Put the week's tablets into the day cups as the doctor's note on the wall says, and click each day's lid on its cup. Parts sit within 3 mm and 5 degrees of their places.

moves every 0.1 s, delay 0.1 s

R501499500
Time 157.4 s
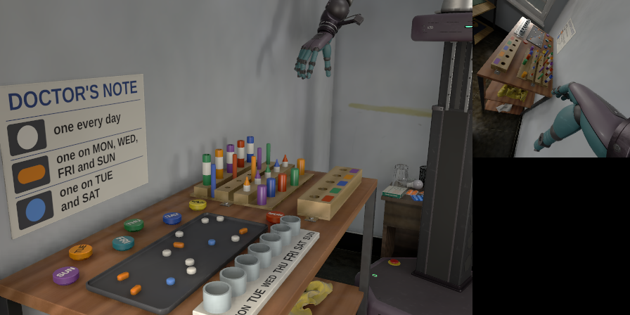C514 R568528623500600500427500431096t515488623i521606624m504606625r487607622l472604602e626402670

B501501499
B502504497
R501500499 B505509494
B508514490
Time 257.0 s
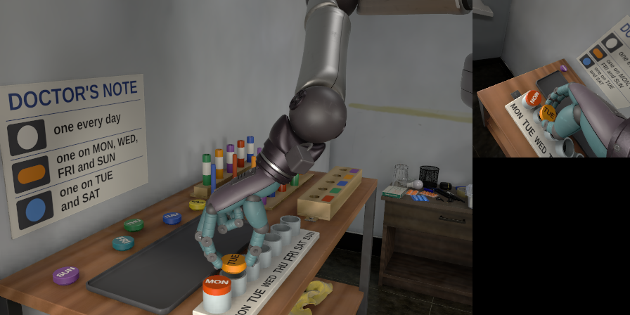C514 R498579402500600500400500510030t515524624i525568625m507569625r490542556l478542551e546482476

Rt507542481r500501500
hold
R501500501
hold
hold
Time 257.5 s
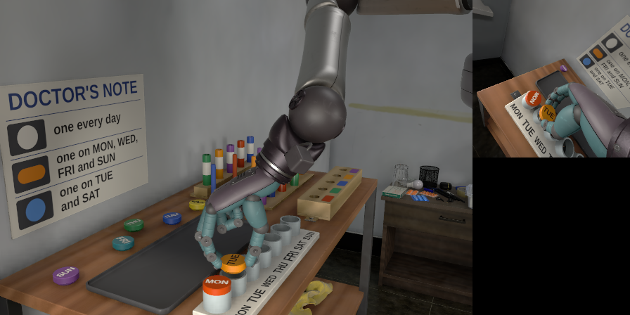C514 R498579402500600500400500510030t517524624i525568625m507569625r490543556l478542551e546482476

R501503500
R500505500
R500507500
R500508500
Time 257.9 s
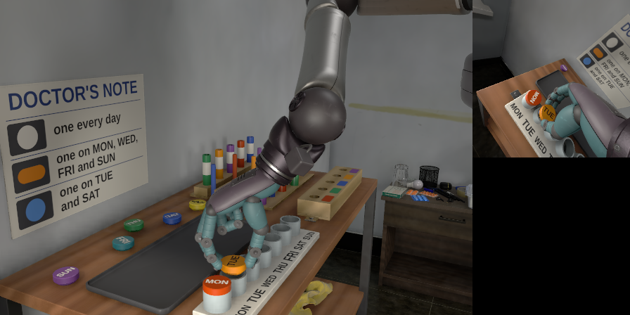C514 R498581402500600500400500510030t517524624i525568625m507569625r490543556l478542551e545483476

R501510500
R501513500
R501515500e501515500
R501519501500500500500e501516500
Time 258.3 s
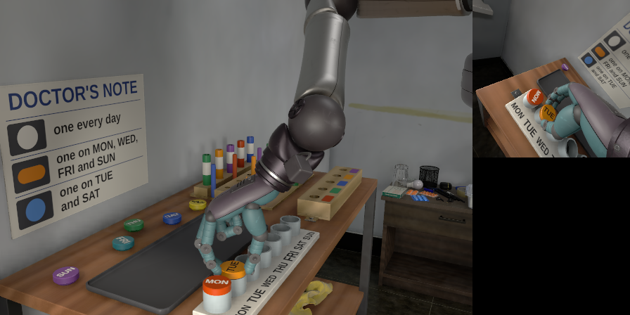C514 R498582402500600500400500510030t517523624i525568625m507569624r490543556l478542551e545484475

R502519501t503543481i496479493
R502518501
hold
hold
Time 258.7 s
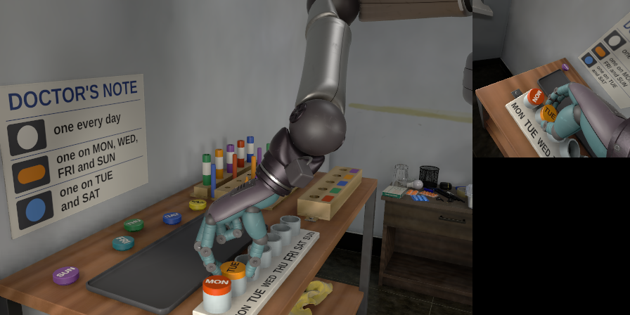C514 R498584402499600499400499510030t516522624i525566624m507567623r490543556l478542551e546486475

hold
R502508501
R502502501
R502498501
R502496501
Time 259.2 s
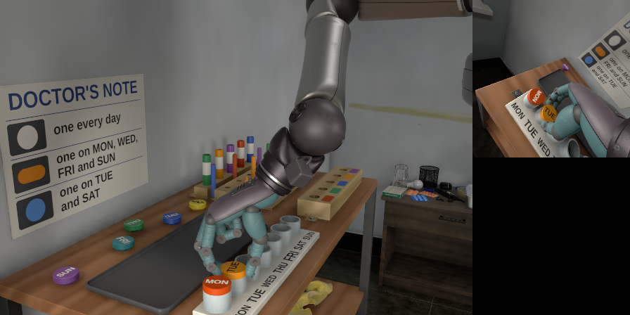C514 R498583402499600500400499510030t516522624i525567624m507567623r490543556l478542551e545485475

R502496501
hold
hold
hold
R501499500t501523494i498489497m499490497
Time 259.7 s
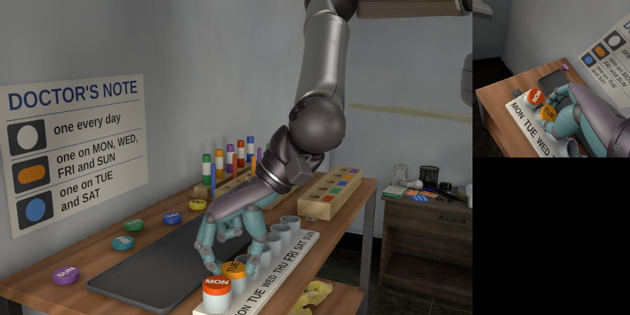C514 R498583402500600500400500510030t516523624i525567625m507568624r490543556l478542551e545485475

R501500500t500499500i500499500m500499500
Rt500498500i500502500m500502500
R502499501t500497499i500504500m500504500
R501495504t500491499i500511500m500511500r500499502l500499501e504498504
R499490510500501500500t499491500i499513500m500514501r500500504l501498505
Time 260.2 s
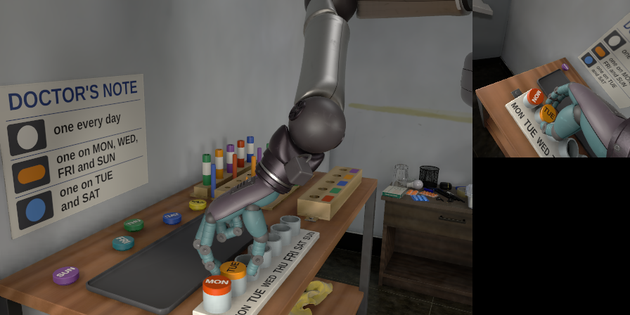C514 R498583402500600500400500510037t516519624i525571625m507572624r490543556l478542551e545484475

R496487523500502500500t499495500i499507500m500507501r500498506l500499504
R493487538500504500500t499500500m500501501r500499503l501498504e521481520
R489491553500505500500i499499500r500497504l501499504e527480524
R487496562500506500500r500498503l501500504e532483527
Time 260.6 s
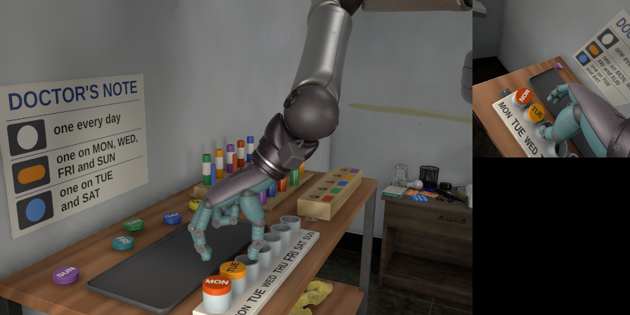C514 R496579410500600500401500512053t515512624i525580625m507581625r490541562l479539556e549481479

R486500568500506500500r500499503e532484524
R486501569500506500500e531483522
R486502570500506500500r500501501l500500501e528484518
R485501570500506501500r500501501e527486516
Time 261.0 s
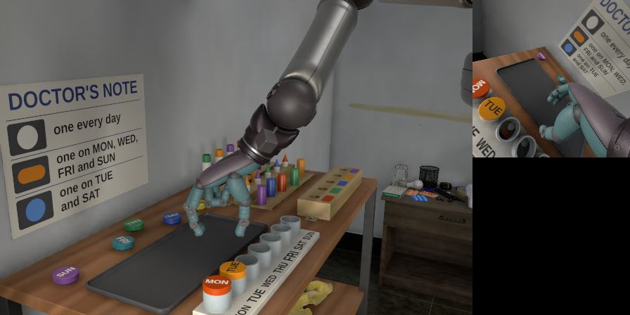C514 R492579431500600500402500519052t515513624i524580625m507580625r490540565l479539559e559475487

R485502569500506501500e522488512
R485502569500507501500e518489509
R486502569500507500500e513490506
R486502569500507500500e511492505
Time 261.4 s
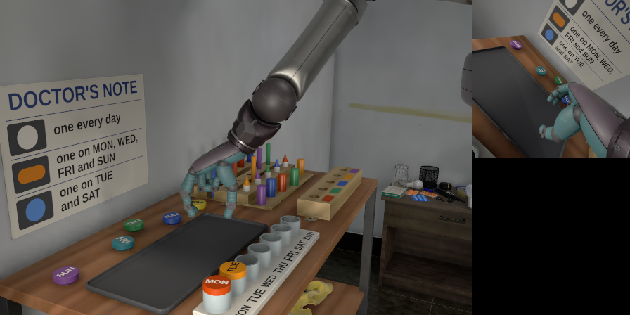C514 R487580457500600500404500527052t515513624i524580625m507580625r490540566l479539560e568470492

R486502569500506500500e506492502
R486502569501506500500e503491500
R486505568501506500500
R486508564500506501500
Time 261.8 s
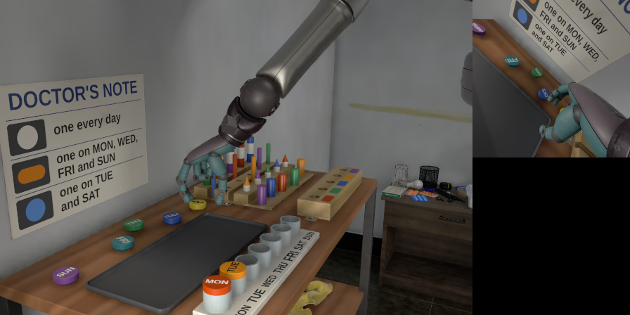C514 R483581476500600500405500533052t515513624i524580625m507580625r490540566l479539560e569468492

R488515554500506501500
R491521541500505501500
R495522525
R498520513e495521500
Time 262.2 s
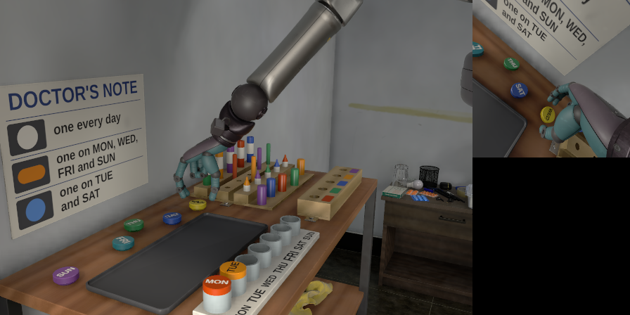C514 R479586494500600499408500538052t515513624i524580625m507580625r490540566l479539560e566469491

R499512505501501500500e498516501
R501507501
hold
hold
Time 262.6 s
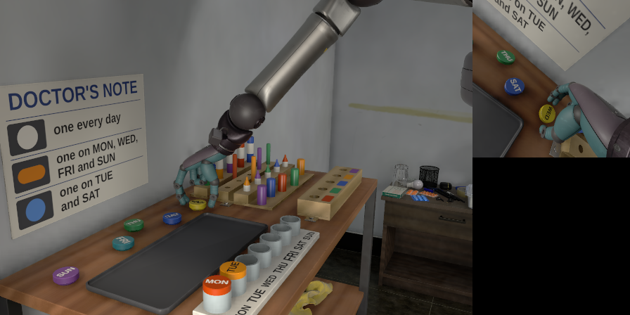C514 R479591496500600500408500539052t515513624i524580625m507580625r490540566l479539560e566474491

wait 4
R500498499
hold
hold
hold
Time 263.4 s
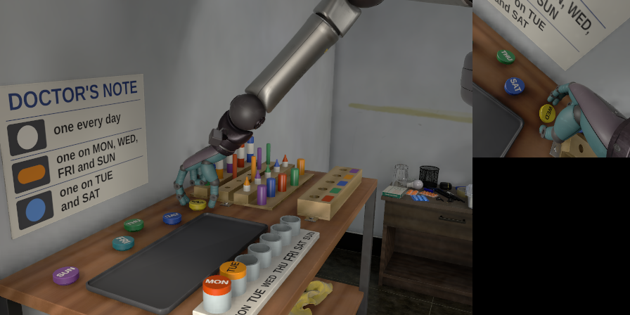C514 R479590496500600500408500539052t515513624i524580625m507580625r490540566l479539560e566474491

Rt500505500i500495500m500495500
hold
Rt500505500i500495500m500495500
Rt500504500i500496500m500495500
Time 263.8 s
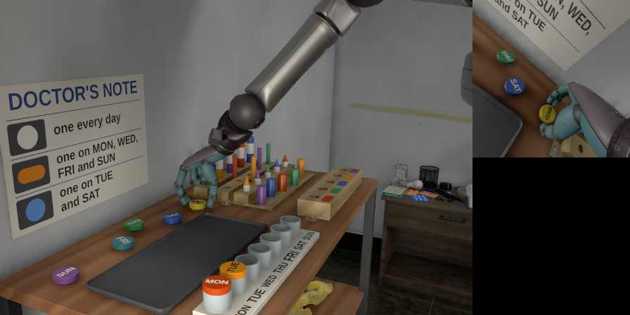C514 R479590496500600500408500539044t515517624i524576625m507576625r490540566l479539560e566474491

Ri500496500m500495500
Rt500503500i500496500m500495500
Rt500503500i500496500m500495500
Rt500499500i500496500m500495500
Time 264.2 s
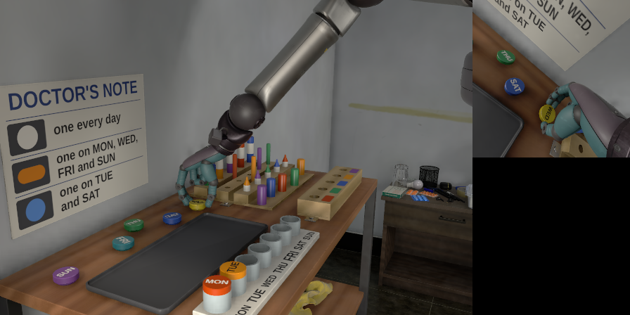C514 R479590496500600500408500539035t515520624i524570625m507570626r490540566l479539560e566474491

R501500499t500501500i500501500m500499499
Rt501518496i499494498m499493497r500500499l500500498
Rt503535489i498485496m499486494r500500497
Rt504543482i497479493m499480491l501500497
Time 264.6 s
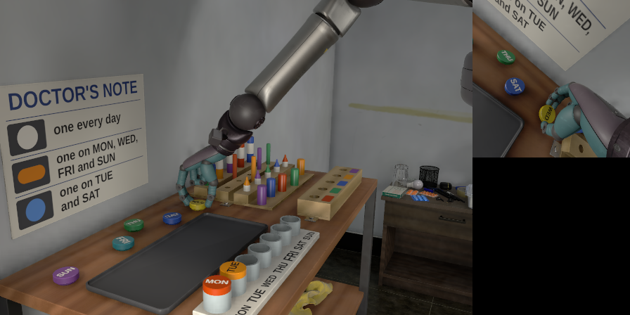C514 R479591496500600500408500539031t516522624i524569625m506569625r490540565l479539558e566474491

R501498499t504541483m499479491r500500497
R502493497t504541483i497477493m499478491r500500497l501501498
R503487492500499500500r500500497l500500498
R507481480500497500500r500500497l500500498
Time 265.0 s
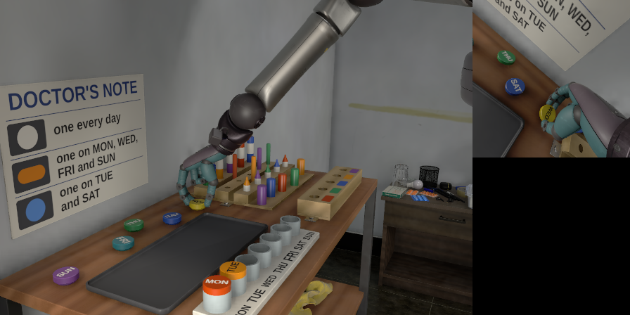C514 R479590495500600500408500539030t516523624i523569625m505568625r490540561l479540556e566474491

R511479466500496500500
R516482451500495500500t503542482i498478492r500501497l500501498e515492507
R520486441500494500500e514498507
R521490435500493500500e511503506
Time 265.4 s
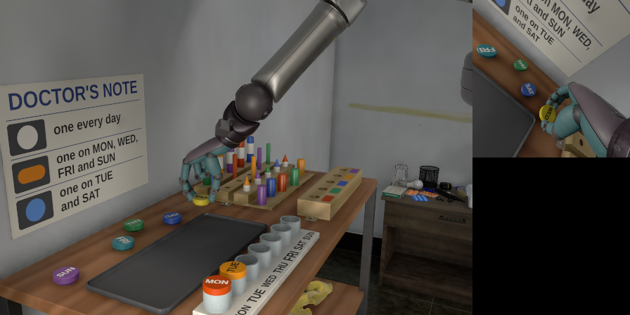C514 R482584484500600500406500535030t516523624i523568625m505567625r491541558l479540553e569469492

R522492433500492500500r499501498l500501498e505505503
R522493432500492500500e502507502
R522493432500493500500e496508499
R522493432499493500500e494509498
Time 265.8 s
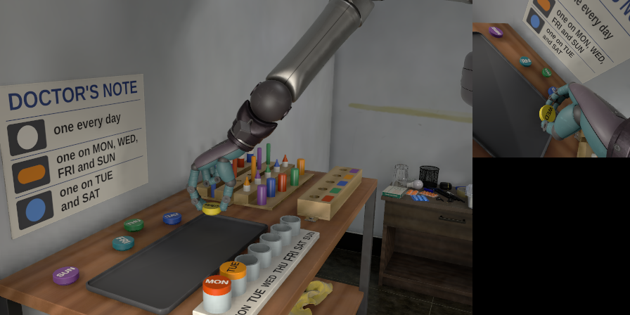C514 R489581460500600500404500527030t515523624i523568625m505567625r490542556l478542551e572471494

R522494432499493500500e488508495
R522494433500493500500e484509493
R522494433500493500500e479511489
R522494433500493500500e477512488
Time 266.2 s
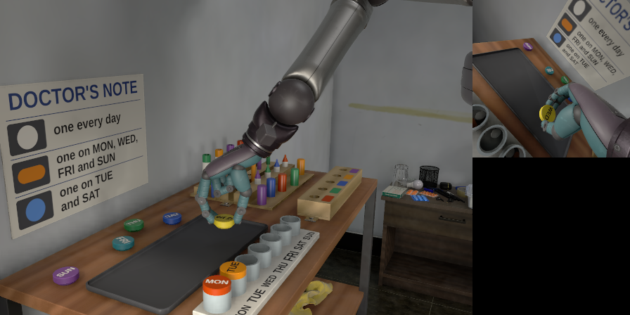C514 R496579439500600500402500519030t515523624i523568625m505567625r490542556l478542551e567474492

R521495435500493500500e475515486
R519496443500493500500e476515485
R517499452500495500500
R513502465500496500500
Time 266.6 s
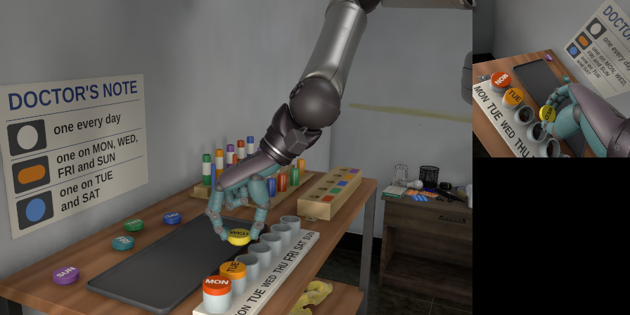C514 R501578421500600500401500512030t515523624i523568625m505567625r490542556l478542551e561478488

R509504475
R505504487t502542482r500501500
hold
hold
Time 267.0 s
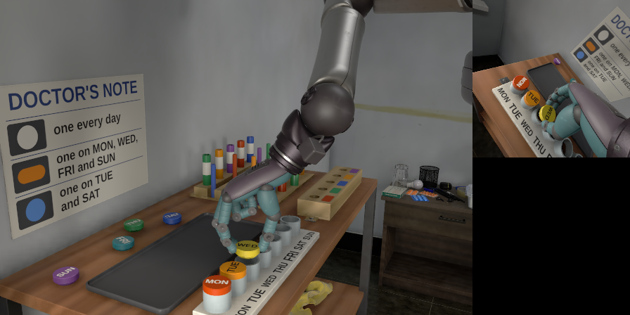C514 R504579413500600500400500510030t514523624i523568625m505568625r490542556l478542551e556481485

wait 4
R501500500
hold
hold
R500502499
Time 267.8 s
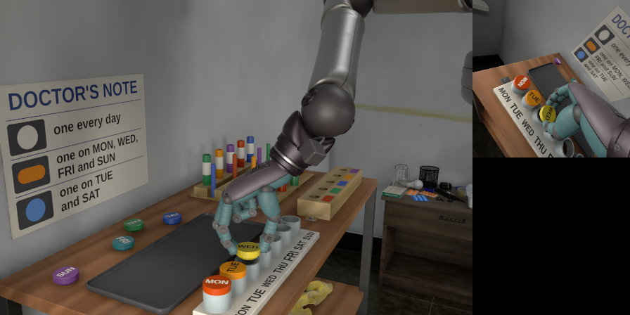C514 R504580413500600500400500510030t513523624i523568625m505568625r490542556l478542551e556482485

R499504498
R499507498
R500508499t506542482
R501510500
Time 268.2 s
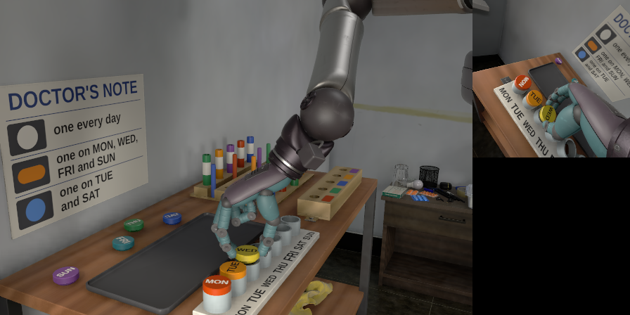C514 R503581413500600500400500510030t513523624i523568625m505568625r490542556l478542551e555483484

R501512500e501513500
R501515500
R501519500
R501519500
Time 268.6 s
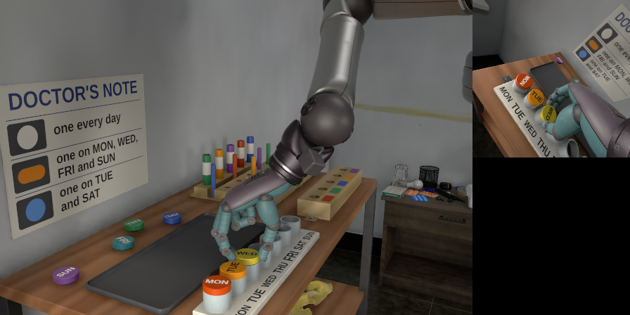C514 R503583413499600500400499510030t513522624i523567625m505567624r490542556l478542551e555485484

Rt507543482i498481494
hold
hold
R502508501
R502502501
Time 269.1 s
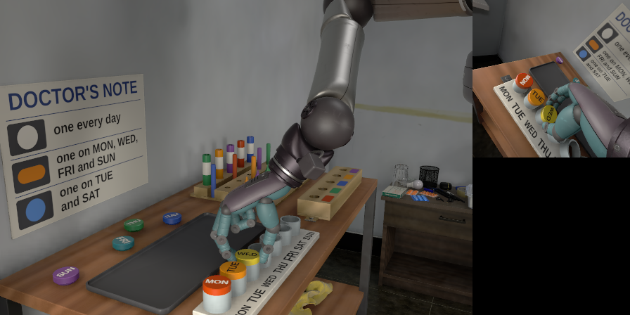C514 R503584413499600500400499509030t513521624i524566624m505566623r490542556l478542551e555486484

R502498500
R502496500
hold
hold
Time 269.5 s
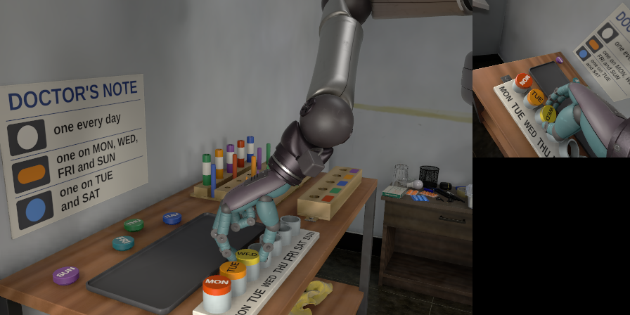C514 R503583413499600500400499510030t513522624i524566625m505566624r490542556l478542551e555485484

hold
R501499500t504533489i498485495m500485494
R501500500t501512498i499495499m500494499
Rt500499500i500501500m500501500
R501499500t500497500i500503500m500503500
R500493501t500496499i500505500m500505500e502496502
R497486504t501490499i500513500m500513500r500500503l500500503e504489504
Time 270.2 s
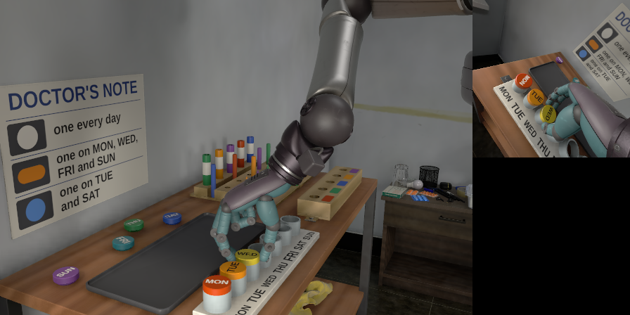C514 R503583413499600500400499510035t513519624i525569625m505569625r490542556l478542551e555484484

R486479514500498500500t501493500i499510500m501510500r500499504l500499503
R474478526500496500500t501497500m501506500r500498507l501498506
R460484538500494500500t501501501r500500504e510465506
R452493546500494500500t501502501r500500503l500500503e508470504
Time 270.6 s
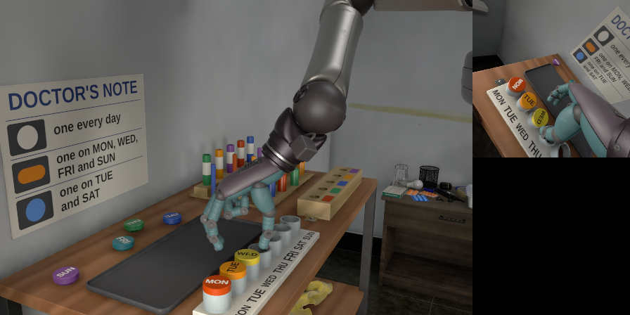C514 R500578416500600500400500508054t514511624i524580625m506580625r490541561l478540555e557478485

R448500550500493500500r500500502l500500502e503478500
R447504552500493500500t500501500m500500501r500500502
R447506552500493500500r500500502
R447507552500493500500r500499501
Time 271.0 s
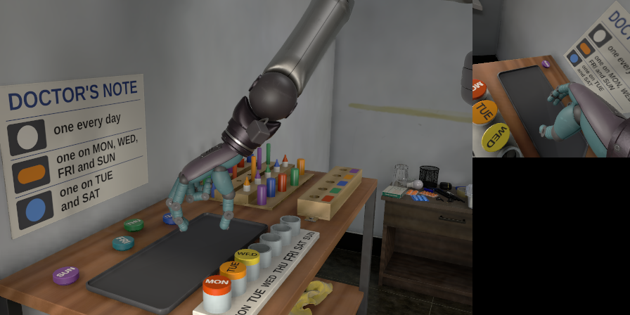C514 R484577432501600500400501500052t515513625i524580625m506580625r490541564l478540559e558470485

R448506550499494501500r500499501l500500501
R450506548499494501500
R453506544500494501500
R456505540500495502500
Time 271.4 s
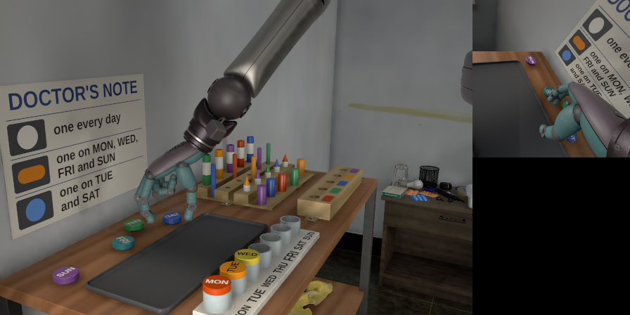C514 R466581450501600499400501492052t515513624i524580625m506580626r490540566l478539560e544460471

R459504536501495502500
R465511532501495502500
R471520527501495501500
R481524519
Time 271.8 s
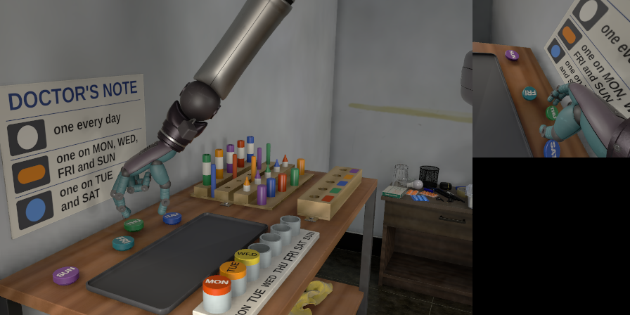C514 R453583462500600500401500487052t515513624i524580625m506580626r490540566l478539560e532464455

R490522511500498500500
R496515505
hold
hold
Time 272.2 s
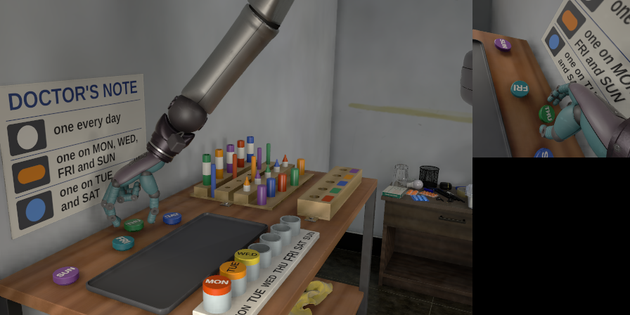C514 R449590466500600500401500484052t515513624i524580625m506580626r490540566l478539560e530472453

hold
hold
Rt500505500i500495501m500495500
R502499500
Rt500505500i500495500m500494500
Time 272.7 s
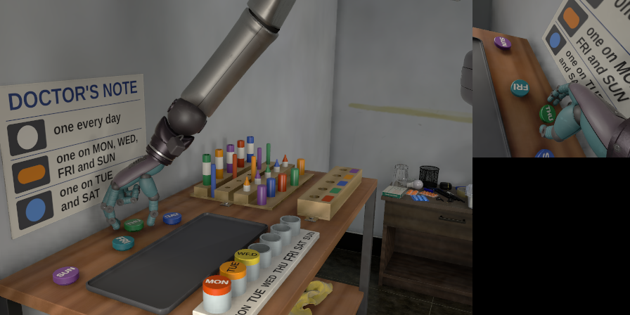C514 R448591466500600500401500484047t515516625i524578626m506577626r490540566l478539560e530473453

Rt500504500i500494500m500494500
Rt500504500i500494500m500494500
Rt500504500i500495500m500494500
Rt500500499i500494500m500494500
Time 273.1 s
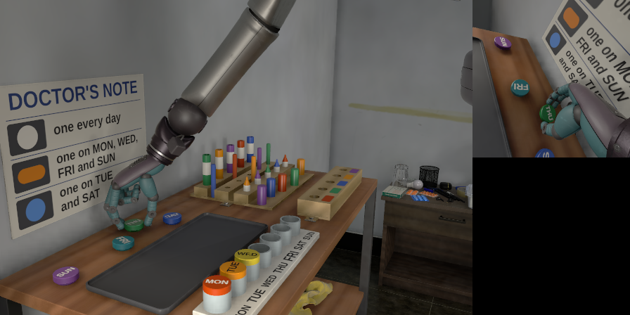C514 R449591466500600500401500484035t515520625i524571626m506570626r490540566l478539560e530472453

Rt500507499i500496499m500497499
Rt502526493i499489496m500490495r500500498l501500498
Rt504541485i498483494m500484492r500500497
Rt505544481i497479493m499480491r500500497l501500497
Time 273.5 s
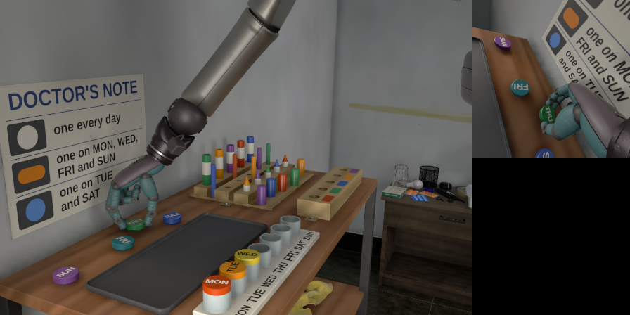C514 R449590466500600500401500484032t515521624i524568625m506568625r490540565l478539559e530472453

R503494499i497478493m499479491r500500497
R506488497r500500497l501500498
R516482490500502500500t504542482i497477492r500500497l500500498
R527479483500504500500i496477492r500500497l500500498
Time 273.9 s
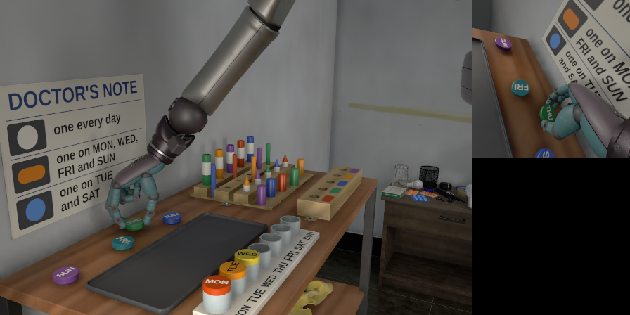C514 R449589465500600500401500484030t516523624i525568625m505568625r490540562l479540556e531471454

R536483477500505500500
R540488474500505500500r500501497l500501498
R541492473500504499500
R545492470500505499500
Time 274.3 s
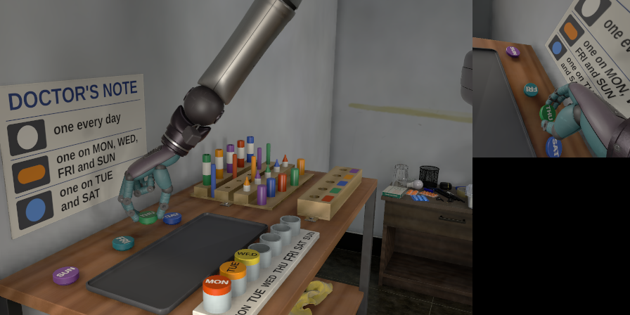C514 R460584458500600500401500490030t516523624i524568625m505568625r490540558l479540553e543463470

R549490465500505500500r499501499l500501498
R553489462500506501500
R554488461500507501500
R555490461500507501500r500502499e533522524
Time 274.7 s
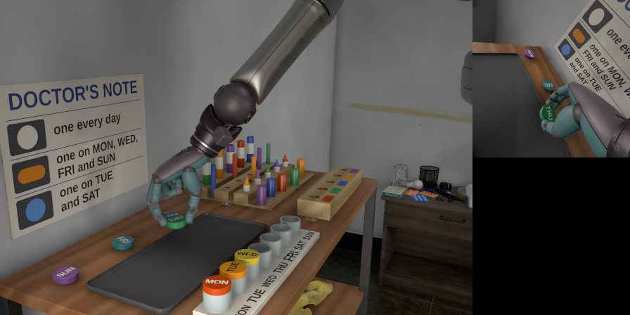C514 R474582449501600500400501495030t516523624i524568625m505568625r490541557l478541551e557470485

R556491460499507500500e529523519
R557492461499507500500
R556493462500507500500
R551495466500506500500
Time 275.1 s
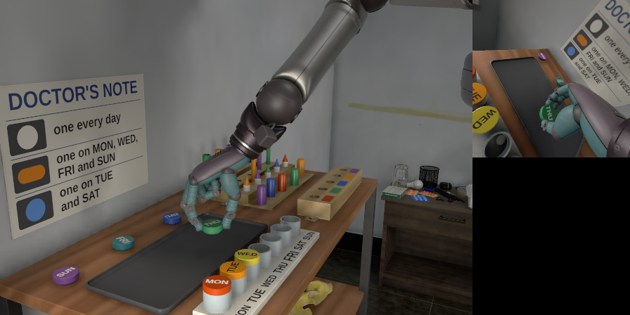C514 R491579436500600500400500503030t516523624i524568625m505568625r490543556l478542551e568477492

R544498470500505500500e507521503
R533502478500504500500
R523504484
R513505491
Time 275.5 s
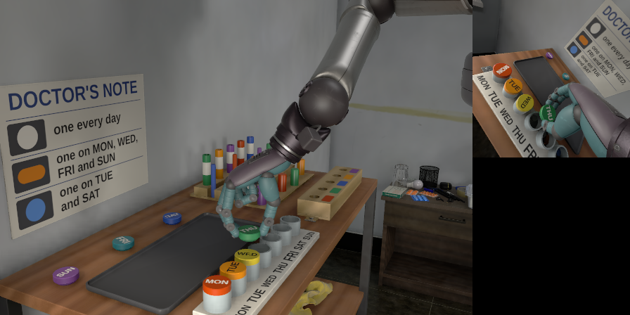C514 R507579425499600500400499509030t516523624i524568625m505568625r490543556l478542551e571485494

hold
R503501498
hold
hold
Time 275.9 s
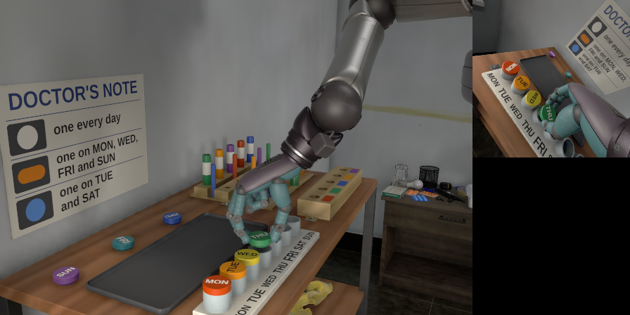C514 R509580424500600500401500510030t516523624i524568625m505568625r490543556l478542551e571486494

hold
R500502500
R500504500
R500507500
R501508499
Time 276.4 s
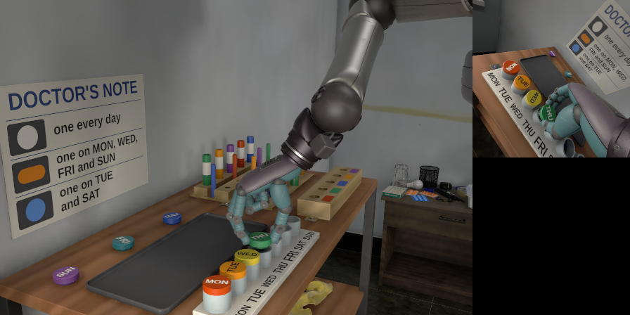C514 R509580424500600500401500510030t516523624i524568625m505568625r490543556l478542551e571486494

R501510499
R501513499e499511499
R501515500e501515499
R501519500
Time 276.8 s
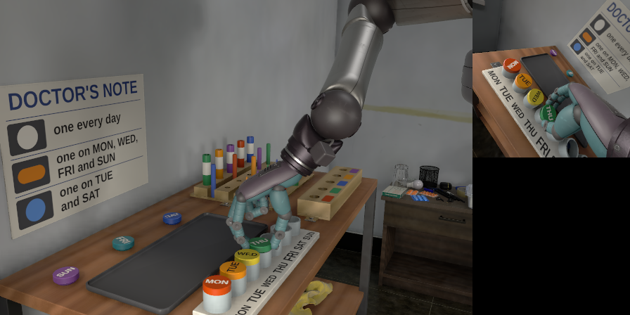C514 R509583423499600500401499510030t515523624i524568625m505568625r490543556l478542551e570488493

hold
hold
R502516500
hold
hold
